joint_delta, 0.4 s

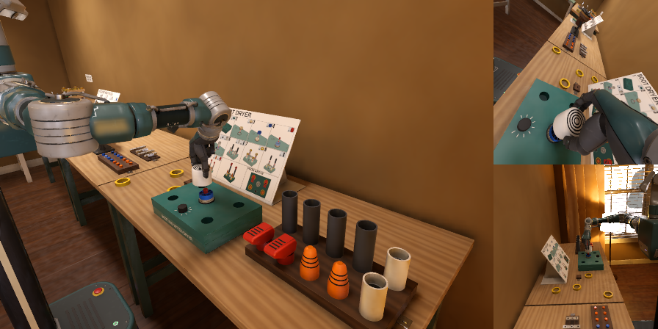R joints 65 89 -70 93 126 -75 -78, 419 -399 163, 0 1 -100, 25 97 1, 52, tips 15 14 124, 23 80 126, 6 80 125, -10 43 56, -22 42 51. Torso joints 611. Base. Camera -3 -1101 498, 60 70 -37, 74 -67 -5

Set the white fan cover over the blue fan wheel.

R495500498491495506494485t502532493i498483498m500484496r500500500l500500500 B500500500
